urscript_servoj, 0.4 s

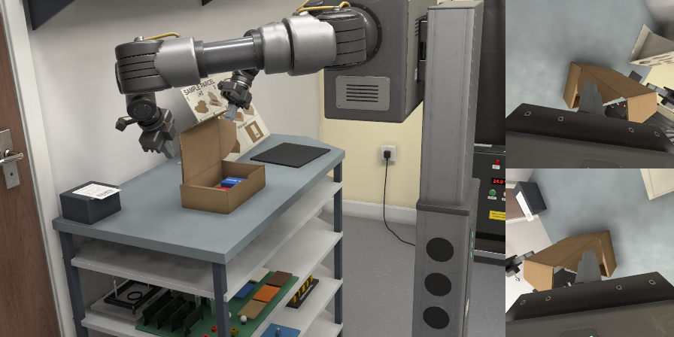R joints 91 41 -108 93 -40 17 -28, 583 -183 177, 9 58 -81, -8 -81 -58, 0. L joints 86 36 -100 91 -46 13 -28, 586 137 177, 8 -57 -82, 6 -82 58, 0. Torso joints 806. Base. Camera -297 1376 628, 43 -84 -32, -90 -44 -5
servoj([1.5837, 0.7209, -1.8909, 1.6178, -0.7015, 0.2898, -0.4887]) # right
rq_move(255) # right
servoj([1.5040, 0.6359, -1.7423, 1.5895, -0.8072, 0.2189, -0.4887]) # left
rq_move(255) # left
set_torso([0.806])
set_base([0.000, 0.000, 0.0000])

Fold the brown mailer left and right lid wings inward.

servoj([1.5863, 0.7177, -1.8925, 1.6191, -0.7060, 0.2849, -0.4874]) # right
servoj([1.5036, 0.6363, -1.7415, 1.5920, -0.8056, 0.2134, -0.4870]) # left
set_base([0.000, 0.000, 0.0004])
